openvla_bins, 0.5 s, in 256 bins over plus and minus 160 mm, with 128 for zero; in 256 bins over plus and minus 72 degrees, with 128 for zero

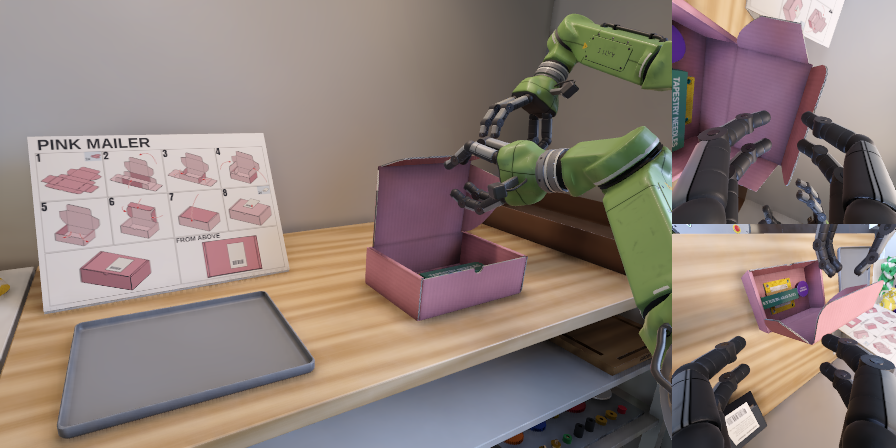R 351 -160 867, -52 85 2, -81 -48 -35, 84, tips 18 -50 147, 18 50 147, -18 51 146, -18 -50 146. L 213 -79 719, -55 -4 83, -27 -93 -23, 34, tips 19 27 146, 18 -23 146, -18 -22 147, -18 24 147. Base. Camera 353, 3 -96 -29

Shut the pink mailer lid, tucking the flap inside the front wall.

128 128 128 128 128 128 171 128 128 128 128 128 128 128 128 128 128 128 128 115 115 103 117 118 71 171 128 143 128 128 112 128 128 111 128 128 144 128 128 128 128
